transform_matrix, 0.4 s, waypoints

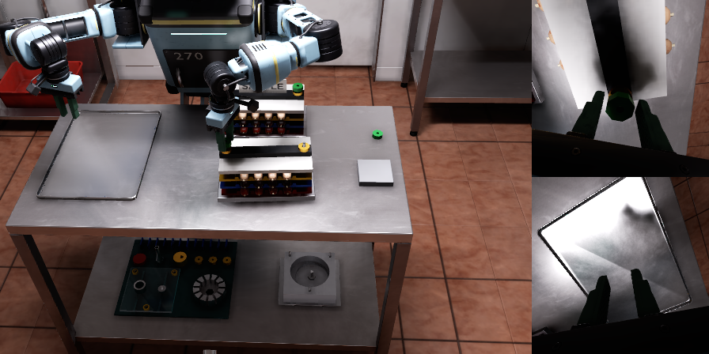R 460 -338 221, 0 0 -100, -27 -96 0, 28. L 515 109 165, 0 0 -100, 94 -34 1, 41. Base. Camera 1780 314 1228, -72 -6 -69, -5 100 -3
right matrix: 0.964 -0.267 -0.003 0.460 -0.267 -0.964 0.000 -0.338 -0.003 0.001 -1.000 0.221; gripper: 0.028
left matrix: 0.343 0.939 0.004 0.515 0.939 -0.343 -0.003 0.109 -0.001 0.005 -1.000 0.165; gripper: 0.041
base: 0.000 0.000 0.000

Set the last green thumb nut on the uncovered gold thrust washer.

right matrix: 0.964 -0.267 -0.003 0.460 -0.267 -0.964 0.000 -0.339 -0.003 0.000 -1.000 0.221
left matrix: 0.342 0.940 0.006 0.506 0.940 -0.342 -0.005 0.128 -0.002 0.007 -1.000 0.194
